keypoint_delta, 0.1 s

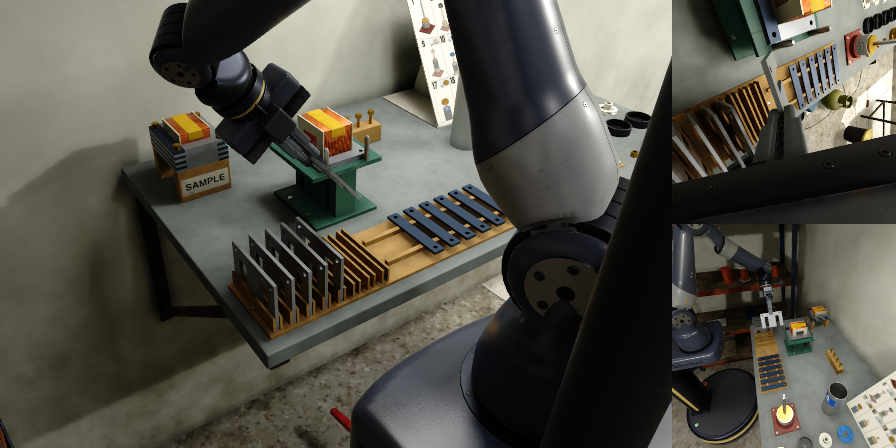R -34 391 718, 53 77 36, 63 -64 44, 5. Base. Camera 566, 1 58 82, 100 -1 0

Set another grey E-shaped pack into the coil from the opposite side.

R474511506526473519517474512 B500500500
